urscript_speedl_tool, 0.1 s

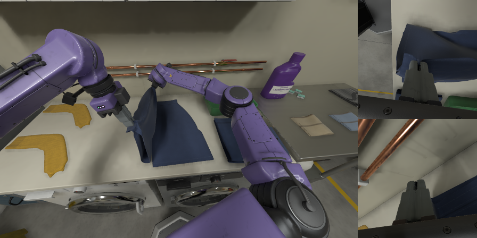R -147 376 676, -33 62 71, 83 55 -9, 4. L -165 290 269, 22 98 1, -5 0 100, 3. Base. Head -26 46. Camera 535, 0 72 70, 100 0 0

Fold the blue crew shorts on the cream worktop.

speedl(in_tool([-0.070, -0.093, 0.021, 0.07, -0.15, -0.08]), a=5) # right
rq_move(250) # right
speedl(in_tool([0.057, -0.019, -0.011, -0.05, -0.01, -0.17]), a=5) # left
rq_move(255) # left
set_base([0.000, 0.000, -0.13])
set_head([0.00, 0.00])
